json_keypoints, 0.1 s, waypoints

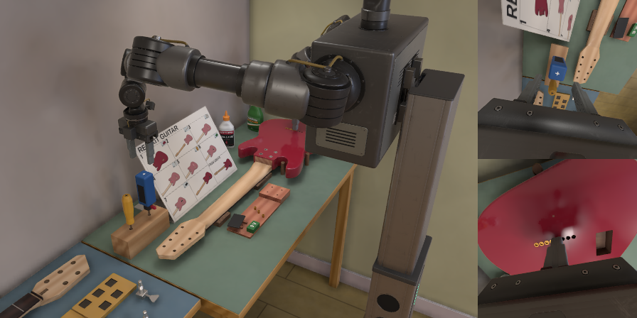R 480 -582 91, 0 0 -100, -100 2 0, 0. L 635 209 286, 0 0 -100, -100 2 0, 60. Base. Camera -228 1084 951, 45 -75 -49, -86 -51 -1
{"right": {"points": [479.9, -581.9, 211.4, 490.1, -582.0, 91.4, 470.1, -581.7, 91.4]}, "left": {"points": [634.3, 209.8, 406.2, 594.8, 210.3, 286.1, 674.5, 208.7, 286.4]}, "base": [0.0, 0.0, 0.000]}

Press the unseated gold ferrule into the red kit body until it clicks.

{"right": {"points": [480.4, -582.1, 204.6, 490.5, -582.2, 84.6, 470.1, -581.9, 84.6]}, "left": {"points": [633.7, 210.6, 406.3, 594.7, 210.5, 286.0, 674.3, 208.9, 286.6]}}
